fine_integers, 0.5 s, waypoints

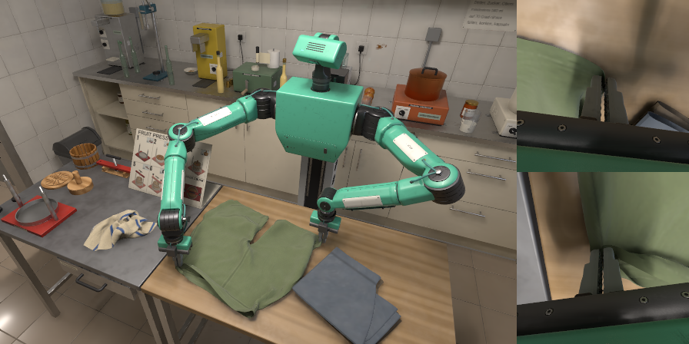R 733 -304 22, 5 1 -100, -29 96 -1, 3. L 395 157 20, -1 0 -100, 0 100 0, 5. Camera 1311 291 985, -74 -34 -58, -41 91 0
73294,-30359,2173,-4505,30596,-7,347,39506,15686,1997,-35,-31328,-46,524

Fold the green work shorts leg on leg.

73288,-30374,2106,-4495,30588,1,491,38329,17725,3131,3495,-31103,-97,73
